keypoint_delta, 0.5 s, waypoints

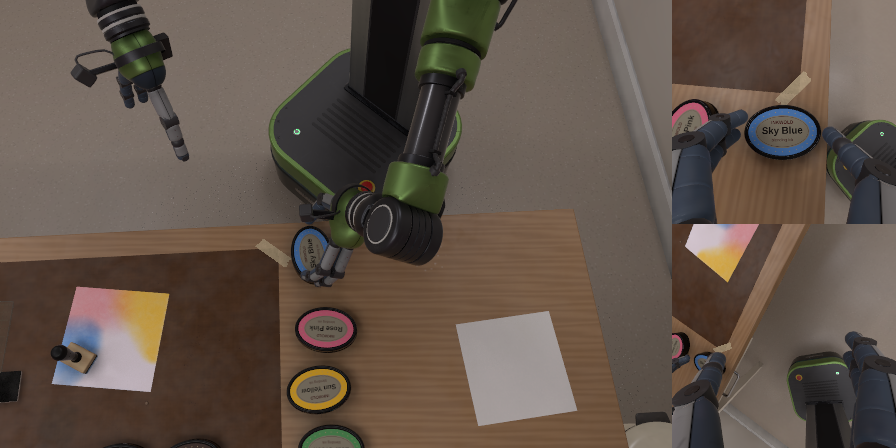R -268 699 430, -4 96 -29, -62 20 76, 126, tips 0 -75 146, 12 74 147, -12 74 147. L -36 816 273, -51 85 -11, -8 8 99, 86, tips 0 52 145, 12 -47 147, -12 -56 147. Camera 860, 0 93 36, 100 0 0

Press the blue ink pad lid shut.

R500500500499500500499501500 L492502499510503474502507529t500486500i500511500m500515500
